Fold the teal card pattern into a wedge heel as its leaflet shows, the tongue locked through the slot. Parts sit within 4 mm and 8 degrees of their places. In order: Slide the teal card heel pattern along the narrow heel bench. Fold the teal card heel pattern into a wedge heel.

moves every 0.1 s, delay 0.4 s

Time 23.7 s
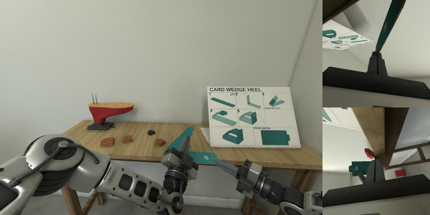C518 R557594356430500571500600500001e626550267 L526568358537464586426433504001e449544299

L499504501500499518500e492491500
L499504501501500521500e493487500
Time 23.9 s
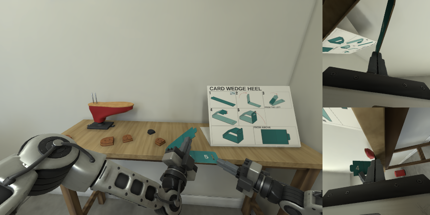C518 R557595356430500571500600500001e625551268 L528572358542470586437422503001e447545299

L500505500502500525500e497479499
R501500500 L501505500502500527500e495479498
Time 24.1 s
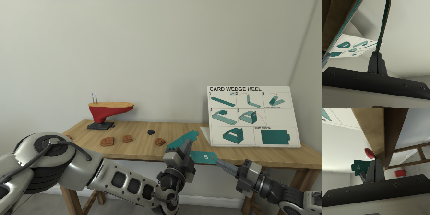C518 R557594356430500571500600500001e626550267 L528572357546475585448414503001e446542299

R501496500499500494500 L500504500501500523500e496483498
R500491500499500488500 L499502500501500517500
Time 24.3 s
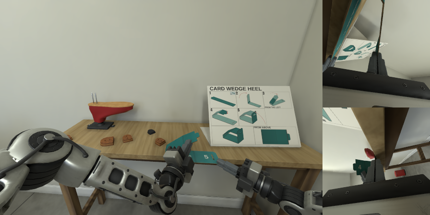C518 R557595356430500571500600500001e625551268 L528574358549482585461408502001e444540298

R498486500499500481500 L500501500501500509500
R496483500498500477500 L500501500500500503500
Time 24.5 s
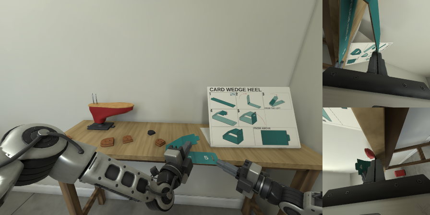C518 R557595356430500571500600500001e626551267 L528574357552490585481402501001e443535298

R496486500498500480500
R497492500499500487500
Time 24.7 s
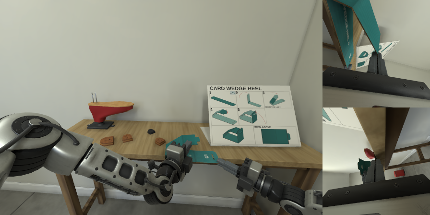C518 R557593356430505571506600499001e627549265 L528575358553498585496400500001e443531298

R497495500499500490500
R497494500499500490500
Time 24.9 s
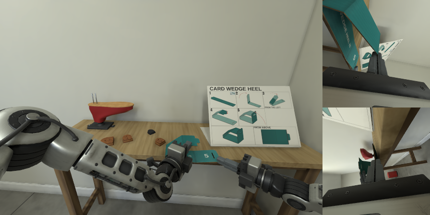C518 R557591356431513571517598499001e627547263 L528575357553500585501400500001e444531298

R496493500499500490500
R495492501500500489500
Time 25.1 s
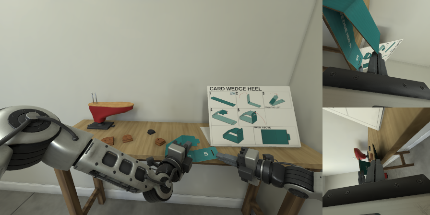C518 R556587356435526571535594498001e629544261 L528575357553501585502400500001e444531298

R495490502500500485500e494477510
R493489502499500481500e494480510
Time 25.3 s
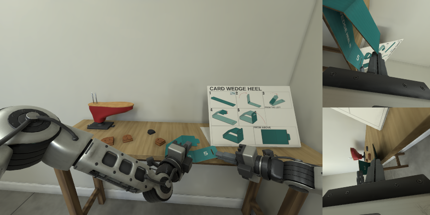C518 R555586356436530571540592497001e629543261 L528575357553501585502400500001e444531297

R490488501498500478500e492483513
R487487501497500475500e488482519
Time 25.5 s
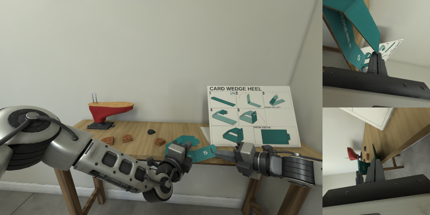C518 R554584356440536571549587497001e628537263 L528575357553501585502400500001e444531297

R485488501498500473500e483479525
R484489501498500473500e477477530
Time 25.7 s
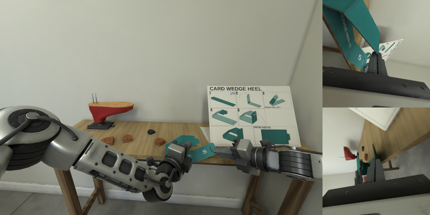C518 R553583356443541571556583497001e627534264 L528575358553500585502400500001e443531297

R485492502498500476500e477482529
R488495502499500482500e481490523
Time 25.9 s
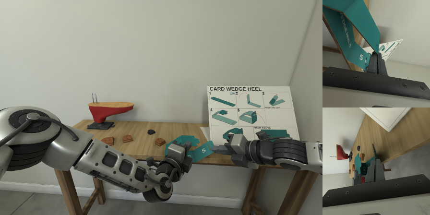C518 R551580356450551570569572496001e625530267 L528575358552501585502400500001e444531298

R494498501499500489500e488495514
R498499501
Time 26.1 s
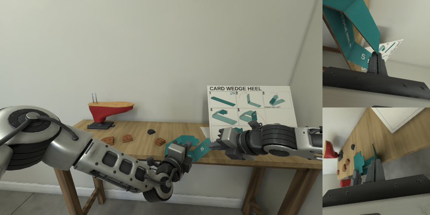C518 R548577356462561569582557495001e622525272 L528575358552501585502400500001e444531297

hold
hold
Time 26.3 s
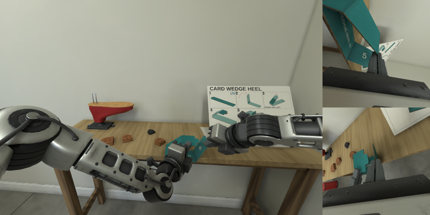C518 R544575356477569568593537495001e614520281 L528575358552501585502400500001e444531298

R498500500500500496500 L500502500
R495499500500500493500 L500503500
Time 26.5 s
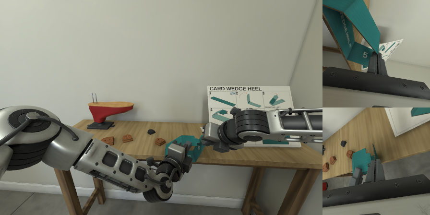C518 R543574356481571568595531494001e613520282 L528575358552501585502400500001e444531297

R496499501500500494500
hold
